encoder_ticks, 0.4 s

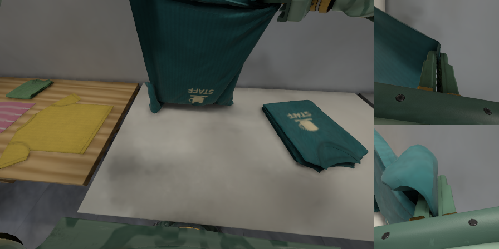R joints 103 52 -69 99 -96 33 -34, 636 -142 447, 68 72 -11, 67 -57 48, 6. L joints 112 38 -62 101 92 -106 -3, 618 179 457, 85 -9 -52, 52 0 85, 4. Torso joints 279. Base. Camera 166 6 488, 62 5 -78, 8 -100 0
3215,2640,1258,3170,960,2422,1656,6,3323,2483,1337,3196,3092,840,2014,4,279,0,0,2048

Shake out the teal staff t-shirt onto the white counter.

3179,2701,1273,3253,1049,2473,1472,5,3326,2533,1310,3297,3187,788,2112,0,280,0,0,2048
